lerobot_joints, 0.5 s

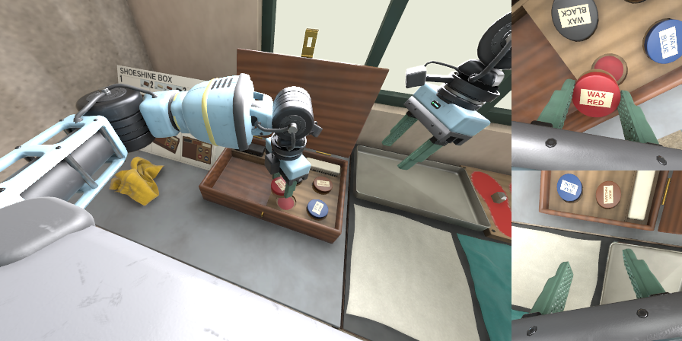R joints 120 33 -80 81 -77 96 -61, 562 -157 222, -9 22 -97, 93 36 -1, 61. L joints 110 23 -85 100 -96 92 31, 482 61 106, 1 -2 -100, -71 -70 1, 52. Torso joints 405. Base. Head 20 50. Camera 187 27 506, 60 22 -77, 34 -94 0
{"right_j1.pos": 120.2, "right_j2.pos": 32.8, "right_j3.pos": -80.1, "right_j4.pos": 80.7, "right_j5.pos": -76.5, "right_j6.pos": 95.8, "right_j7.pos": -61.0, "right_grip.pos": 55, "left_j1.pos": 109.6, "left_j2.pos": 23.3, "left_j3.pos": -85.0, "left_j4.pos": 100.1, "left_j5.pos": -96.1, "left_j6.pos": 92.0, "left_j7.pos": 30.9, "left_grip.pos": 47, "t1.pos": 405.0, "forward.pos": 0.0, "left.pos": 0.0, "turn_left.pos": 0.0, "pan.pos": 20.0, "tilt.pos": 50.0}

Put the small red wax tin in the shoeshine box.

{"right_j1.pos": 120.2, "right_j2.pos": 32.8, "right_j3.pos": -80.1, "right_j4.pos": 80.7, "right_j5.pos": -76.5, "right_j6.pos": 95.8, "right_j7.pos": -61.0, "right_grip.pos": 55, "left_j1.pos": 106.9, "left_j2.pos": 20.6, "left_j3.pos": -86.8, "left_j4.pos": 98.7, "left_j5.pos": -99.4, "left_j6.pos": 89.5, "left_j7.pos": 32.4, "left_grip.pos": 38, "t1.pos": 405.0, "forward.pos": 0.1, "left.pos": 0.1, "turn_left.pos": 0.0, "pan.pos": 20.0, "tilt.pos": 50.0}
